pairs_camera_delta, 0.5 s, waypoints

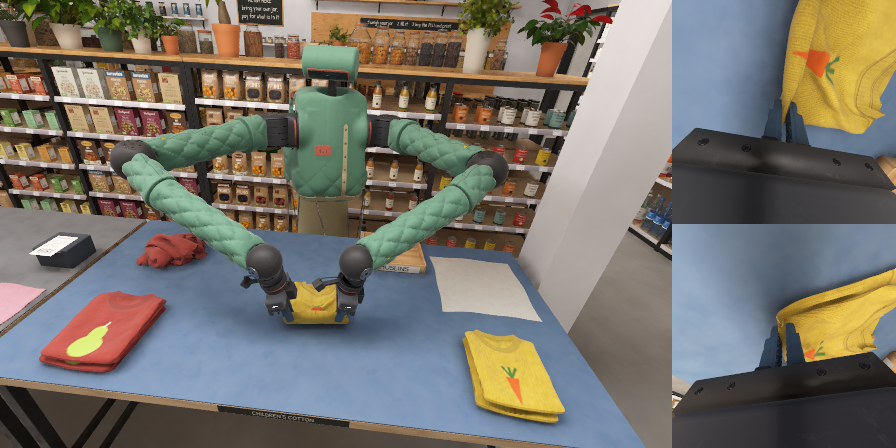R -130 257 893, 21 79 57, -1 -58 81, 8. L 8 260 899, -21 79 57, -1 -59 81, 7. Base. Camera 711, 5 -87 -49

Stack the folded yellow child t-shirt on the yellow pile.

R: position x=+114 y=-37 z=-78 rotation rx=+7.7 ry=+4.6 rz=+2.3 grip=-1 | L: position x=+113 y=-31 z=-90 rotation rx=+8.0 ry=+4.5 rz=+2.2 grip=-3 | base forward=+0 left=+0 turn_left=+0.0
